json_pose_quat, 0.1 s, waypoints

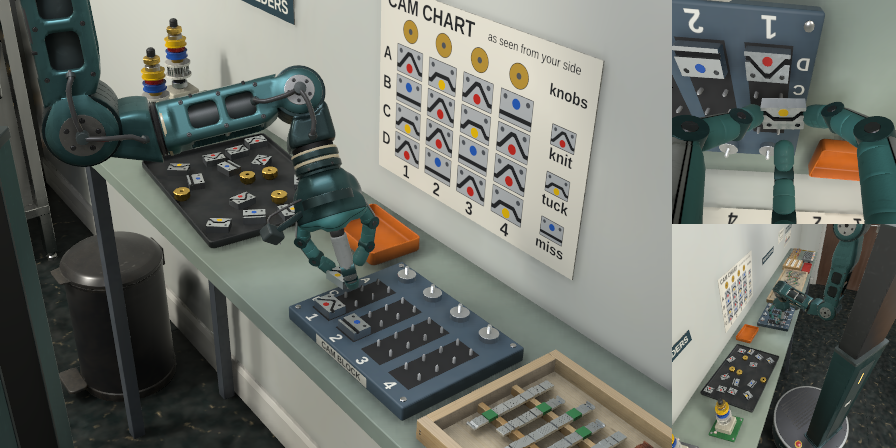R 398 50 68, 21 16 -97, -23 97 11, 33, tips 0 -28 152, 24 14 152, -16 10 149. Base. Camera 462 -976 729, -7 86 -50, 100 7 -1
{"arm": {"position": [0.398, 0.050, 0.068], "rotation": [0.112, -0.110, 0.985, 0.067], "gripper": 0.033, "thumb": [0.000, -0.028, 0.152], "index": [0.024, 0.014, 0.152], "middle": [-0.016, 0.010, 0.149]}, "base": [0.000, 0.000, 0.000]}

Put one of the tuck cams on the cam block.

{"arm": {"position": [0.405, 0.034, 0.059], "rotation": [0.118, -0.079, 0.988, 0.067], "gripper": 0.016, "thumb": [0.000, -0.019, 0.149], "index": [0.014, 0.007, 0.148], "middle": [-0.014, 0.008, 0.148]}}
